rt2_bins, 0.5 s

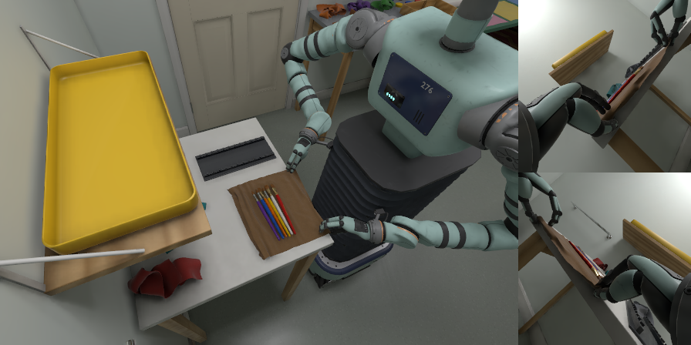R 339 -97 10, 56 32 -76, 66 38 65, 0, tips 12 32 105, 17 40 105, 4 41 106. L 344 134 1, 59 -34 -73, -63 37 -68, 21, tips 13 -25 104, 17 -57 105, 4 -59 105. Base. Camera 673 336 709, -26 -53 -80, -91 40 3

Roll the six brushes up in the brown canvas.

0 128 128 128 128 128 128 255 128 128 128 128 128 128 128 128 128 126 127 131 128 128 128 215 128 126 128 128 130 128 128 130 128 128 128 128
